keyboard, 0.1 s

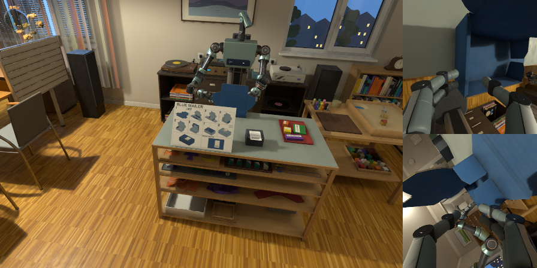R 127 856 1942, 87 14 -47, 15 84 52, 32, tips 0 -25 146, 12 24 147, -12 24 147. L 436 859 1870, -49 87 -8, -87 -47 17, 41, tips 0 30 145, 12 -28 146, -12 -28 146. Base. Camera 1754, 2 54 84, 100 -3 0

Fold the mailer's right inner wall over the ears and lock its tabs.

R> a14 f11 w13 i4 e2 l2 x1 L> a2 r6 k2 e4 j1 z2
